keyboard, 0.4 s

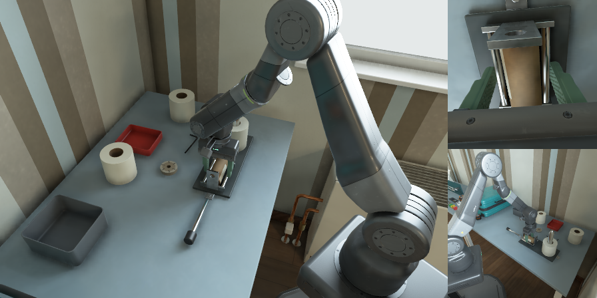R 7 730 709, 0 100 0, -95 0 30, 64. Camera 1530, 2 67 74, 100 -4 0

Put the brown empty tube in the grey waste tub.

> x26
